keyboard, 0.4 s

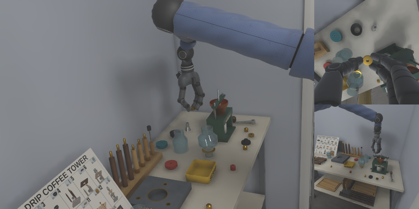R 82 661 1563, 2 100 -1, 85 -1 52, 16, tips 0 -20 176, 15 20 178, -15 17 178. Base. Camera 1620, -5 37 93, 99 13 0

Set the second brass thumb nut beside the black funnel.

> a19 f83 w8 e3 x15
